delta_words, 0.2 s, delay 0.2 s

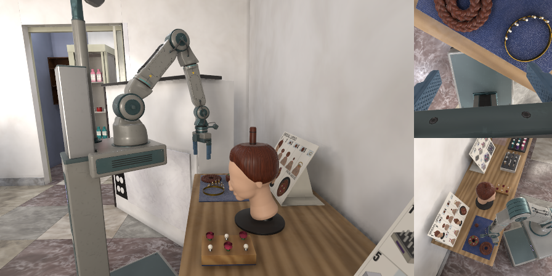R -33 303 1193, -1 100 0, 59 1 -81, 110. Camera 1183, 0 18 98, 100 2 0

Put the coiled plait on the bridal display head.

R right 19 down 89 away 58 tipaway 1
